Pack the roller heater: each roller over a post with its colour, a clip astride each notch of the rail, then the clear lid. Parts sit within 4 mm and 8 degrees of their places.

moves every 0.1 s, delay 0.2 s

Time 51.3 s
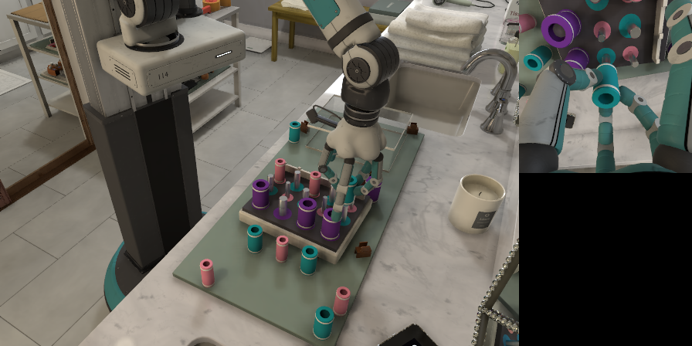C538 R545629404500600500600500492024t500481645i590471645m512516645r488517646l411471645e483506459

R499507500
R498510500
R498514500
R499518500
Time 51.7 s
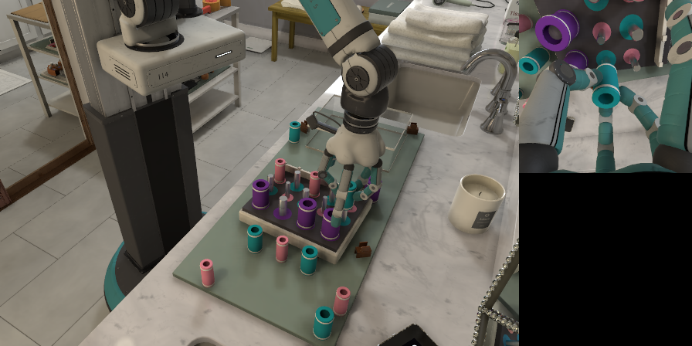C538 R545633404500600500600500492024t500481645i590471645m512516645r488517646l411471645e484508458

R499519500500500499500
R499514500
R498508500
R498503500
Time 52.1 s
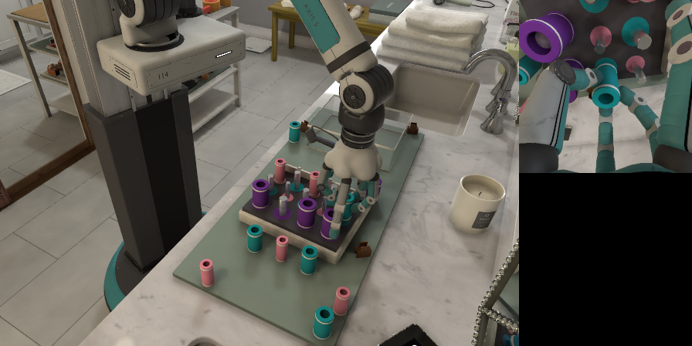C538 R545641404500600500600500492024t500481645i590471645m512516645r488517646l411471645e486511456

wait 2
R499499500
Ri499500501m492492495r507488493
Rt500507497m496496498r504494497
R499499500500499500500t500501500i500500499m500499500r501500500
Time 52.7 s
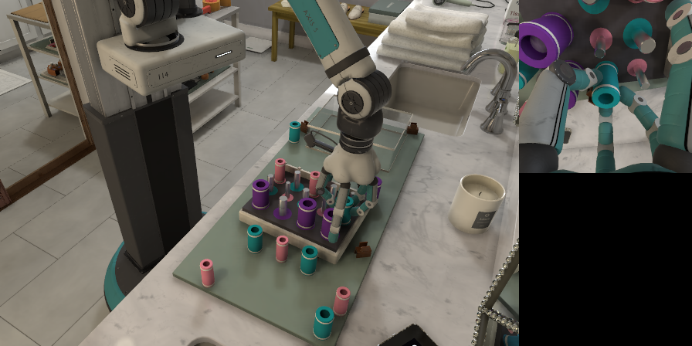C538 R545643404500600500600500492024t500481645i590471645m512516645r488517646l411471645e487512455

R499499500500498500500t500499500i500500499m501500500r500501500
R498499500500498500500i501500499m500501500
Rt500499499i501500500m500501499r499501499
R499499500500499500500m500501499
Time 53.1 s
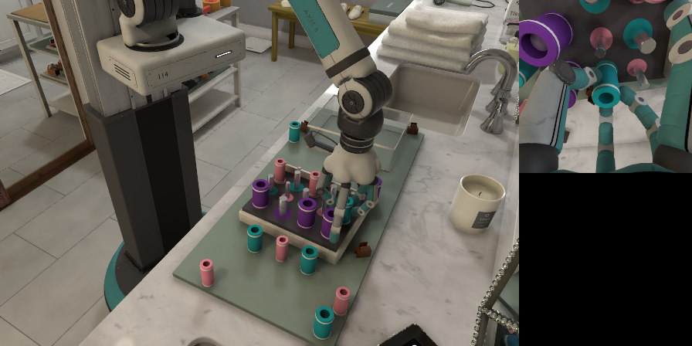C538 R545642404500600500600500493027t500479646i589471644m513517646r488518646l411471645e487512455

R499499500500498500500t500497500m502503500r498502500
R499498500500498500500t500497500
R498488500i504499498m501502500l496499498
R498471499t500498501i512496493m501501501r498502501l487496492
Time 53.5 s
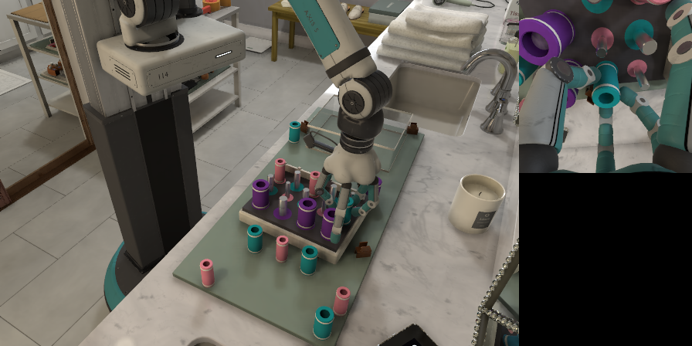C538 R545642404500600500600500496031t500477645i590471645m514519645r486520646l411471645e487512455

R497462490i522493485r499500501l477492484
R494464474500502500500t500503499i517494488m498498499r502497499l481494487
R492475459500503500500t500500501i512496490m500500501r500499500l487496490
R492488450500504500500t500503499i504498496m498498499r502498499
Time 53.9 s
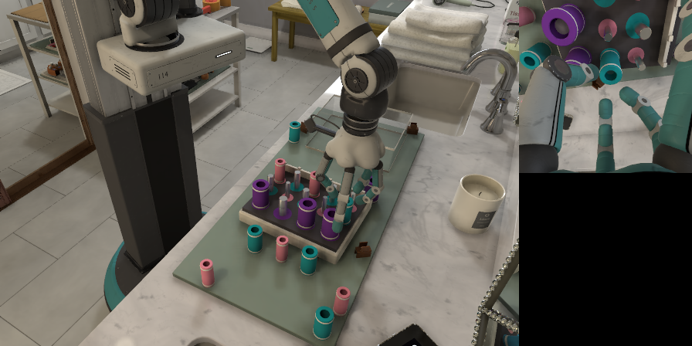C538 R544629399500600500600500495035t500475646i608465634m515520646r485520646l393465634e483507456

R491496447500504500500t500506498i498501502m496495498r503495498l503501502
R491497447500504500500t500500501i502499499m500500501r500501500l499499499
R491499448500504500500t500498501m501501501r499501501
R490505449500504500500
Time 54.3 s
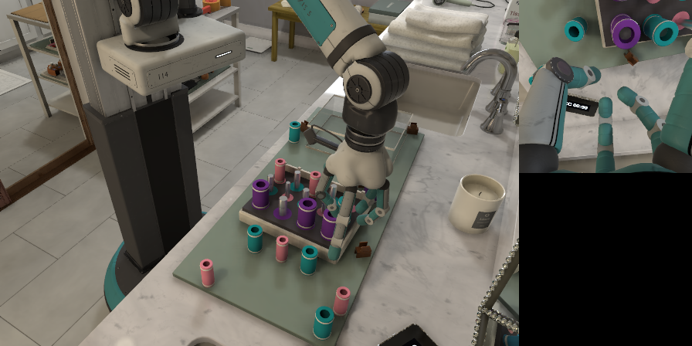C538 R541625379500600500600500490027t500479645i610464631m513518645r487517645l390464631e482513449

R492518458499503499500l499500499
R495535473499502499500
R497541488
R499535497
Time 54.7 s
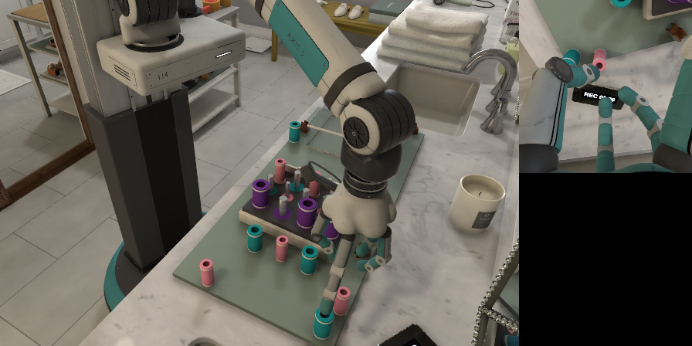C538 R537634358500600501599500485032t500476646i613463629m514520647r486519646l388463629e482532435

R499521500
R499508501
hold
hold
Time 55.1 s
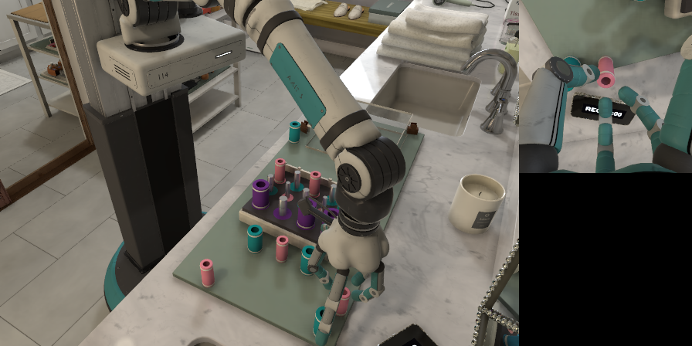C538 R537644357500600500599500485032t500476646i613463629m514520647r486519646l387463629e483539433

hold
hold
R499499501
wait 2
R499507501500502500500
R499515501500503500500
R499517501500503500500
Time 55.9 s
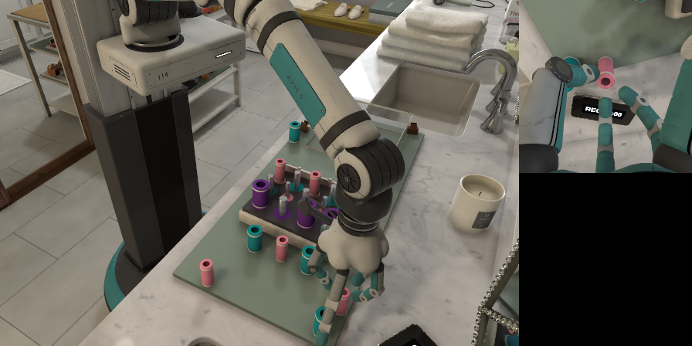C538 R537645357500600500599500484032t500476646i613463629m514520647r486519646l387463629e483538433

R499514501500503500500t500501500m499499500r501499500
R499508501500501500500t500505500m497496500r503496500
R499502501500499500500t500508500m495493500r505493500
Rt500511500m493491500r506491500
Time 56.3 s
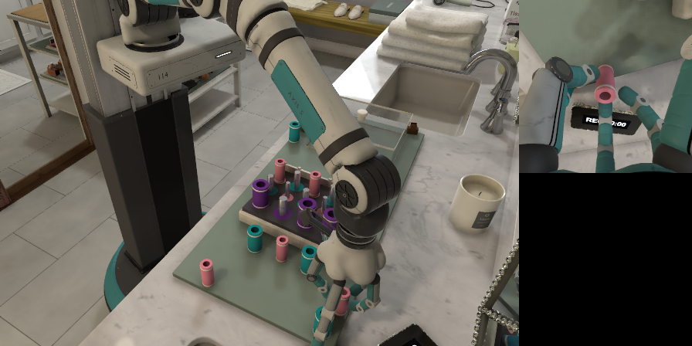C538 R537652357500600500598500480031t500476646i613463629m514519647r486519647l387463629e484543432

R499499500500499500500t500503499i499501501m498497499r502498499l500500501
R499499500500498500500t500507496i497501503m496495496r504495496l503501503
R499500501500498500500t500512491i494502505m493490492r507491492l506502505
Rt500515491i494502505m492489492r509489492l506502505
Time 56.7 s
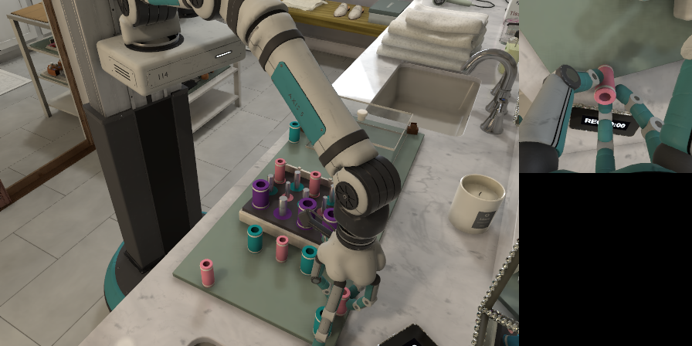C538 R537652357500600500598500482020t500482647i612464630m510514647r489514647l388464629e484543432

R499495501499499500500i494502505m492489493r509489493l506502505
R499480500i494502505m492489493l506502505
R499464501500499500500i494502505l506502505
R499453503i494502504l506502504
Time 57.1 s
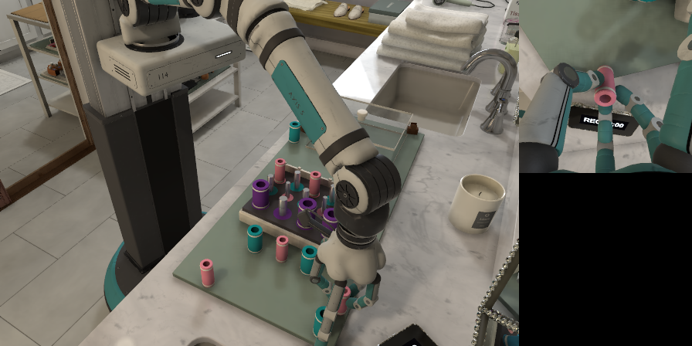C538 R537649357500600500599500484017t500484645i605466636m510514646r490513646l395466636e484541432

R500450508501499500500i494502504l506502504
R504456520500497500500l507502504
R507466534500495500500i495502503l507502504
R509479544500493500500i495502503l507502504
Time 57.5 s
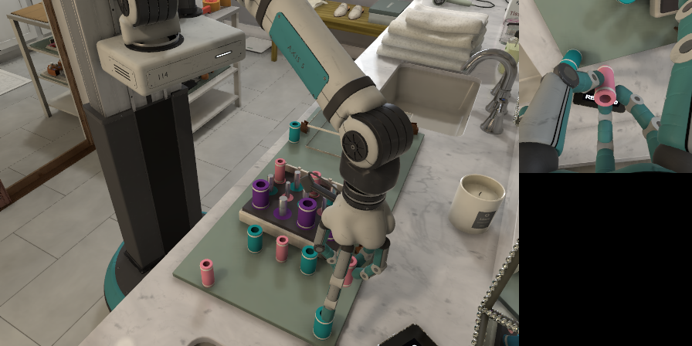C538 R538631359500600500599500485017t500484645i599468640m510514646r490513646l401468640e482531436

R510490550501492500500
R511495552501492500500i497501502l504502502
R510495552500493500500
R510495552500493500500
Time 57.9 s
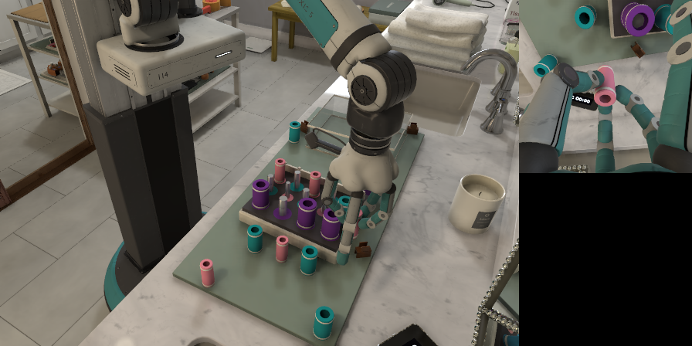C538 R542623379500600500600500496017t500484645i594470643m510514646r490513646l408470644e482516447

R510496551501492500500
R510500550501492500500
R509506546501493500500
R505514531501495500500
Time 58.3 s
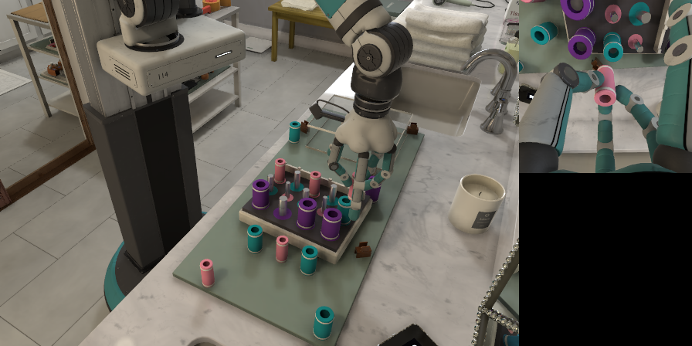C538 R548622405500600499600500509017t500484645i593470644m510514646r490513646l410471645e483504461

R502518515
R500513505
hold
hold
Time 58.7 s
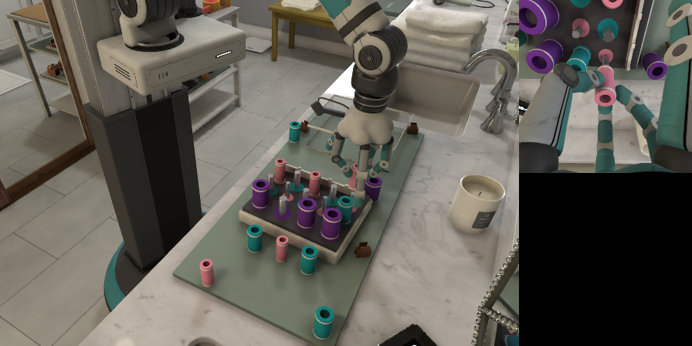C538 R551629414500600500599500514017t500484645i593470644m510514646r490513646l410471645e485505463

hold
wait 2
R498499499
Ri501500499r510489492l501500500
hold
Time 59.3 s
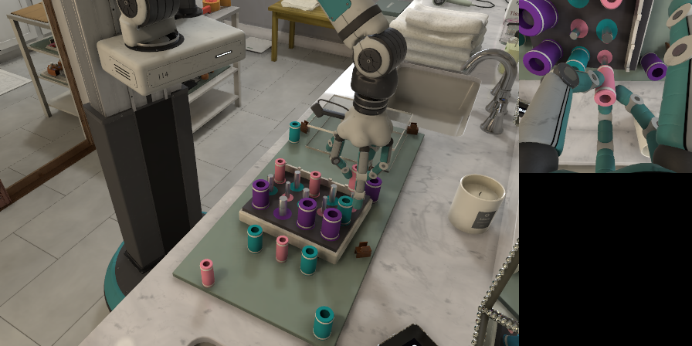C538 R550629414500600500599500514017t500484645i593470644m510514646r490513646l410471645e485505463

hold
R499503500499499499500i498500501
R499507500
R499508501499500499500
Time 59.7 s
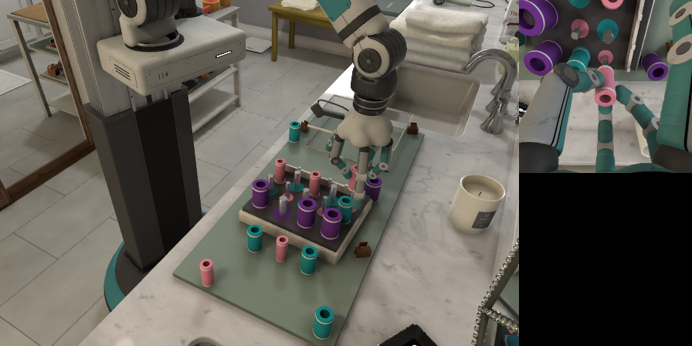C538 R550629414500600500599500514017t500484645i593470643m510514646r490513646l411471645e485505463

R499507500
R498509500
R498513500
R499518500
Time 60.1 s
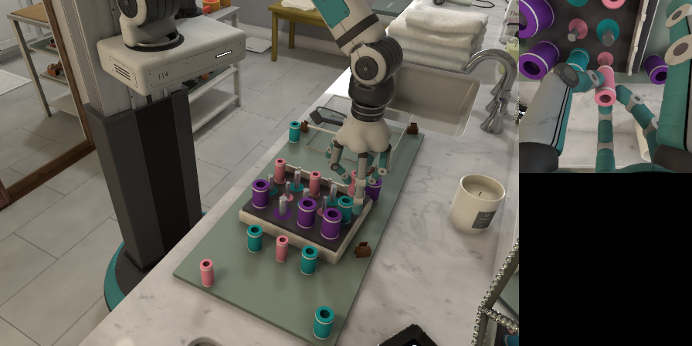C538 R550633414501600499599499514017t500484645i591470645m510514646r490513646l411471645e486506462

R499519500
R498514500
R498508500
R499503500
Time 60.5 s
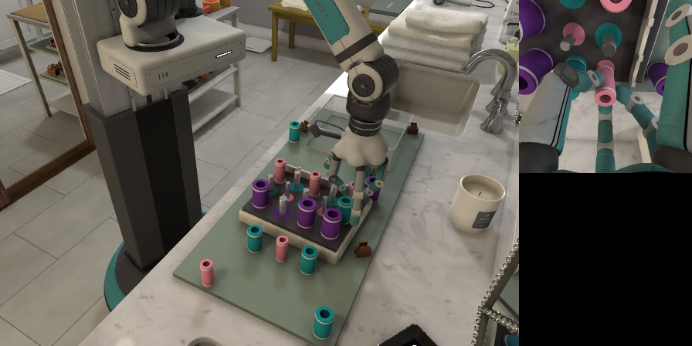C538 R550641414501600499599499514017t500484645i591470645m510514646r490513646l411471645e489510460

hold
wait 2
R498499500t500507497m495495497r505495497
R498499500500499500500t500501500m500499500r500499500
R498499500500498500500t500499500m500501500r500501500
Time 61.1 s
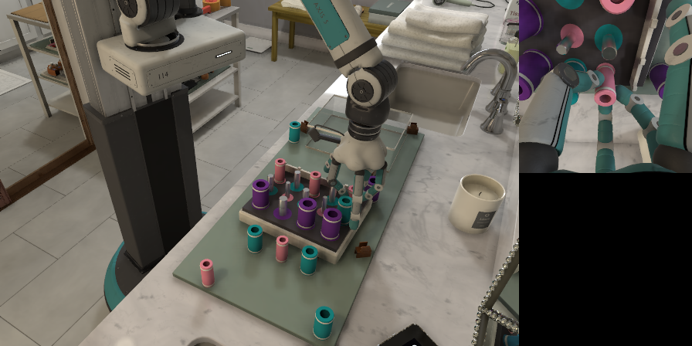C538 R551642414501600499599499514017t500484645i591470645m510514646r490513646l411471645e490511460

R499499500500498500500m501501500r500501500
Rt500499499r500501499
R499500500500498500500t500499499i501500499m501501499r499501499l498499499
R498499501t500497499m502503499r498503499
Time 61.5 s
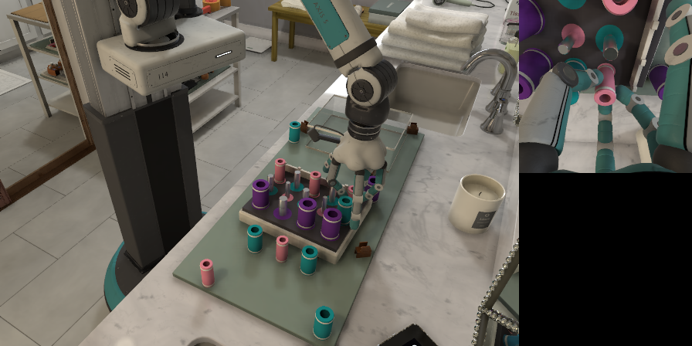C538 R551642414501600499599499517021t500482646i591470645m511515647r489515647l411471645e490511460

R498495501500499500500t500497500
R499479501i506498497l494498497
R502466503t500497501i512496493m502503501r498503501l486496492
R512475515500501500500t500494501i513496492m503505501r496505501l484495490
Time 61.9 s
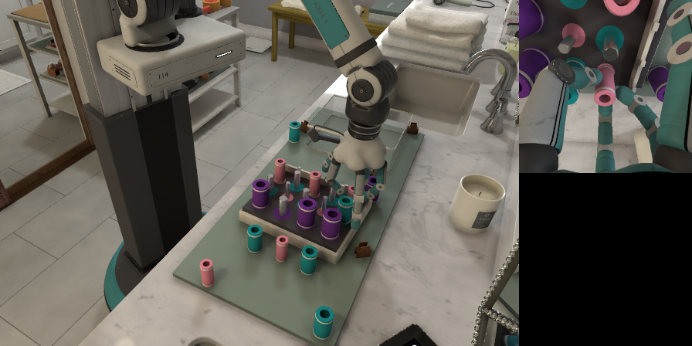C538 R550642414501600499598499518026t500479645i592470644m512517646r488517646l410471644e489510460

R523495528501502500500t500492501i512496491m505506501r495507501l485495490
R529514534501502500500i510497492l490497493
R528524533500502501500t500496500i508497493l494498494
R520524525500502500500m501502500l497499497
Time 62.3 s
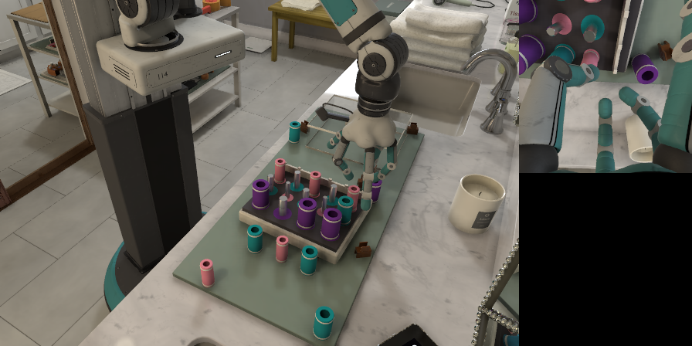C538 R556633420501600499599499517037t500474646i604466637m515521646r484521646l394466635e489507465

R512520516i503499497l497499497
R505511508l498499498
Rl496499496
hold
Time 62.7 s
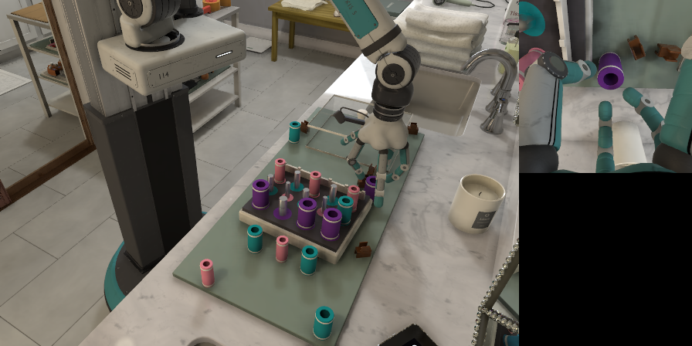C538 R566643432500600499599500515045t500470646i612463630m518524647r482525647l390465632e498514468

Rl496499496
R498500500500501500500
R499507500500502500500
R499514500501503500500
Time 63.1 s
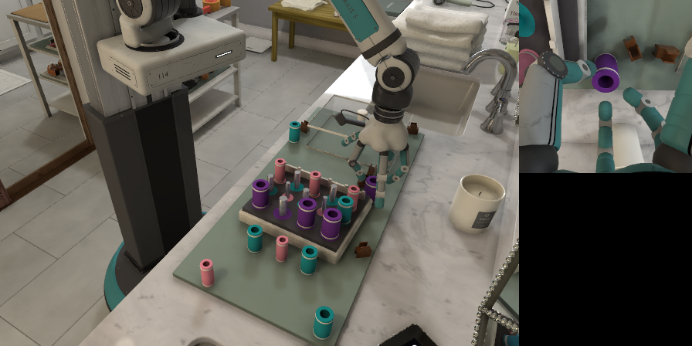C538 R567644432500600499599500514045t500470646i612463629m518525647r482525647l390465632e498514468

R499516499501503500500
R499513499500502500500t500501500m499499500r501498500l498499498
R498508500t500505500m497496500r503496500
Rt500508500m495493500r505493500
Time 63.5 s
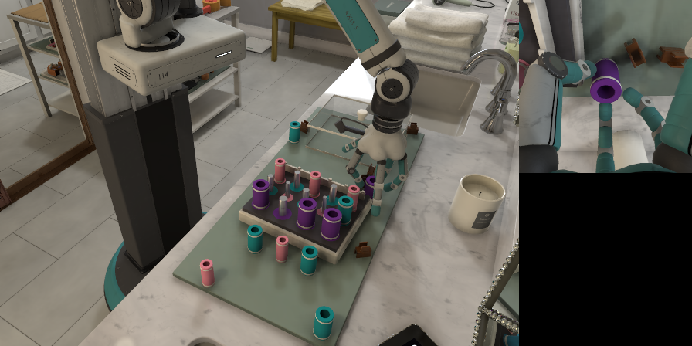C538 R567651432500600500599500510045t500470646i612463629m518525647r482525647l389464631e500518467

R498499500500499500500t500510500m493491500r507491500
R499498500500498500500t500504500m498497499r502497499
R499499500500498500500t500504497i498501502m497496497r503496497l499500499
Rt500510494i495502504m494492494r506492494l502500502
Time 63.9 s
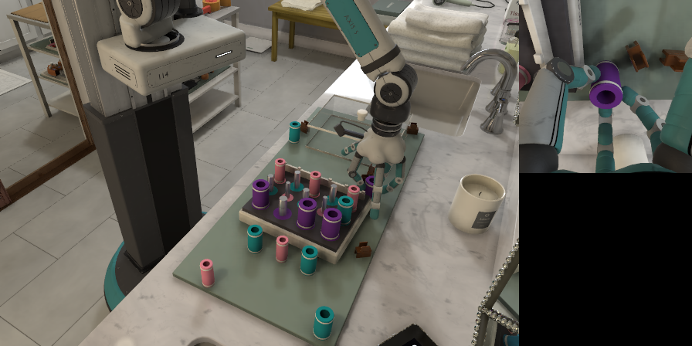C538 R567652432500600500599500511031t500477647i612463629m514519647r486519648l389464631e501519467

R499499500500499499500t500515491i494502505m491489493r509488493l505501504
R498495500500498499500i494502505m492490494r508489494l507502506
R497481500500498500500t500514493i494502505m492490494l507502505
R495466499500498500500i494502505l506502505
